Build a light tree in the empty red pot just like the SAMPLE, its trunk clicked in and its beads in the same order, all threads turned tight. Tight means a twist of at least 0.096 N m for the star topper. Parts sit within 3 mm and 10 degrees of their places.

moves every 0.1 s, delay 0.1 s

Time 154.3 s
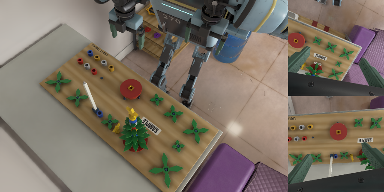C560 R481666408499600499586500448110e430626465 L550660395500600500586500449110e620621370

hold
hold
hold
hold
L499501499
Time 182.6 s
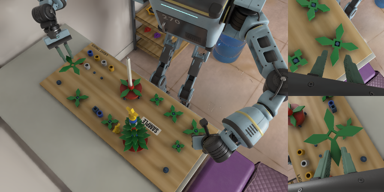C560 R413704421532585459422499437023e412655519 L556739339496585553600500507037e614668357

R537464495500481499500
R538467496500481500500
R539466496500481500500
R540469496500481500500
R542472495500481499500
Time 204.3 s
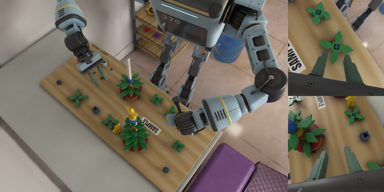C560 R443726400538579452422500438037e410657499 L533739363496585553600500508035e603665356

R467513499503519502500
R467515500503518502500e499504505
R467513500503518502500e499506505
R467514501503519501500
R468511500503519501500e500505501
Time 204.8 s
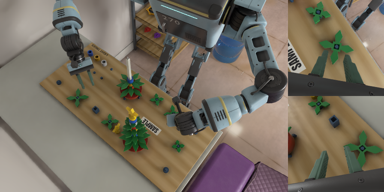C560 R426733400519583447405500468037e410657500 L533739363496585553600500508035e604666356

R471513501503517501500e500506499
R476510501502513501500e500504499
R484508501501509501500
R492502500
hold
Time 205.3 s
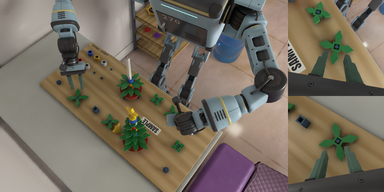C560 R413738400504585447400500492037e410659500 L533739363496585553600500508035e603665356

R500500500501500500500
hold
R500500500500500500500
R500501500
R499508500
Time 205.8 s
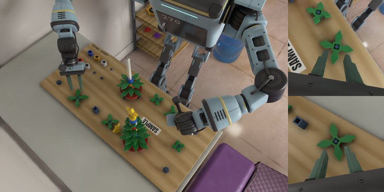C560 R413738400504585447400500492037e410659500 L533739363496585553600500508035e603665356

R499516499
R499519499
R499518500
R500512501
R500506501
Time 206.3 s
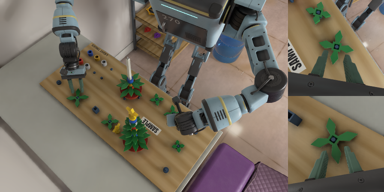C560 R413746400504585447400500492037e410663497 L533739363496585553600500508035e603665356

R500502500
hold
hold
R500500500500500500473
hold
hold
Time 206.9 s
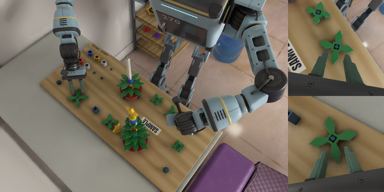C560 R413747400504585447400500492026e410663497 L533739363496585553600500508035e603665356

hold
R500499500
R501491500
R502481499500498500500
R505474497500494500500
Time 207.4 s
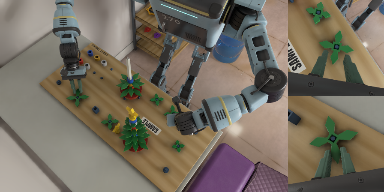C560 R413744400504585447400500492021e410662498 L533739363496585553600500508035e603665356

R510472496500489500500
R514470495500484500500e500491501
R516469494499482499500e501490498
R517468494500481499500e501491497
R517467493500481500500
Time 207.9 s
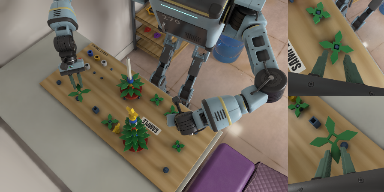C560 R419728398518584449405500467021e410657499 L533739363496585553600500508035e603664356

R517471495500481500500
R517466494499481500500
R517468496500481500500
R518468495500481500500
R518468495500481500500
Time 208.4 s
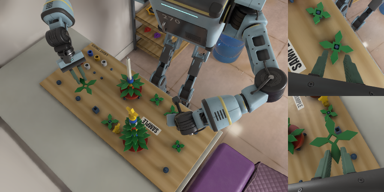C560 R428711395534585459423500437021e411654494 L533739363496585553600500508035e603665356

R518470496500482500500
R519470497500482500500
R520469497500481500500e505488482
R521470498500481499500e507487481
R521471498500481499500
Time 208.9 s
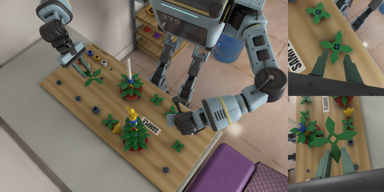C560 R439695393545585473449500414021e414648485 L533739363496585553600500508035e603665356

R522471498500481500500
R523472499500482500500
R525474500500482500500
R526476501500481500500
R528482501500482500500
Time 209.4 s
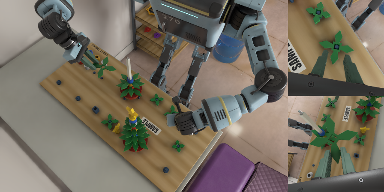C560 R451680393552585490482500402021e418643474 L533739363496585553600500508035e603665356

R528488502500484500500
R523494501500487500500
R515498500500491499500e506497491
R508501500500496499500
hold
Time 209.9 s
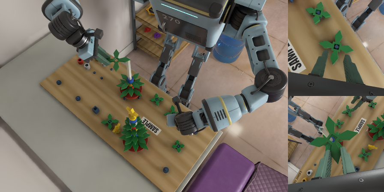C560 R463676393553585503506500400021e422641467 L533739363496585553600500508035e603665356

hold
R499500500
R500500501
R505501505
R510502509
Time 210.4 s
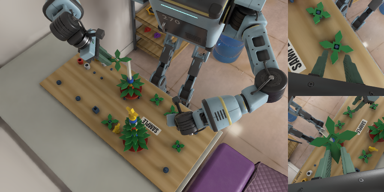C560 R464676394553585503506500400021e421641468 L533739363496585553600500508035e603665356

R515503513
R517503515
R515503513
R512503510
R506507506
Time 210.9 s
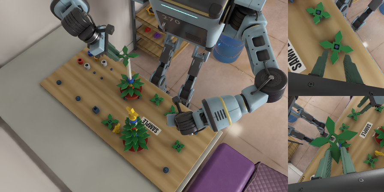C560 R472677400553585503506500400021e419641472 L533739363496585553600500508035e603665356

R502511502
R500514500e499502501
R500515500
R500519500
R500527500
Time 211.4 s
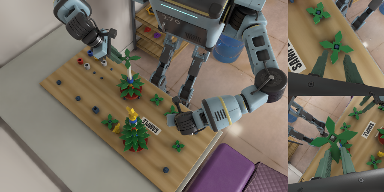C560 R472687401553585503506500400021e418644473 L533739363496585553600500508035e603665356

R499537500
R499543500
R499546500e498519497
R499544501e499516497
R499537501500500501500
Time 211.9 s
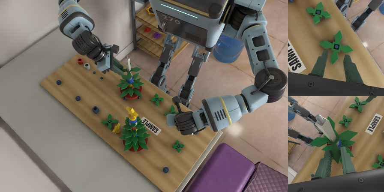C560 R472707401554584503506500400021e417654472 L533739363496585553600500508035e603665356

R499529501
R499520501
R499512500500500501516
R499506500
hold
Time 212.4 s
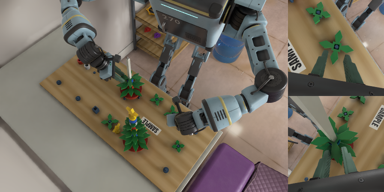C560 R472717401553585503505500400037e417658472 L533739363496585553600500508035e603665356

hold
R499498500
R495491501
R487486502500501499506
R475488509500504498500
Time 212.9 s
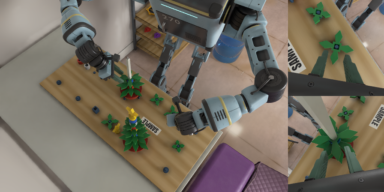C560 R469714401553585502505500400040e416657473 L533739363496585553600500508035e603665356

R466495518500508497500
R461505525500510496500e487506541
R460514528500510495500e489508543
R461519529500511495500e492510543
R463521530500511496500
